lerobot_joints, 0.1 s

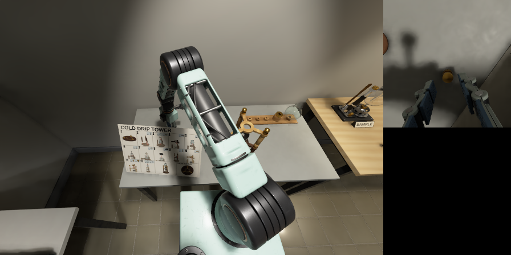R joints -26 64 0 82 0 33 75, 537 240 796, 0 0 -100, -76 -64 0, 42. Torso joints 449. Base. Camera -8 133 1575, 58 -2 -82, -4 -100 0
{"j1.pos": -25.5, "j2.pos": 64.4, "j3.pos": -0.3, "j4.pos": 82.2, "j5.pos": 0.4, "j6.pos": 33.4, "j7.pos": 74.9, "grip.pos": 30, "t1.pos": 449.3, "forward.pos": 0.0, "left.pos": 0.0, "turn_left.pos": 0.0}

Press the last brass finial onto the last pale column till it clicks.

{"j1.pos": -25.5, "j2.pos": 64.5, "j3.pos": -0.3, "j4.pos": 82.0, "j5.pos": 0.4, "j6.pos": 33.6, "j7.pos": 74.8, "grip.pos": 30, "t1.pos": 449.4, "forward.pos": 0.0, "left.pos": 0.2, "turn_left.pos": 0.0}
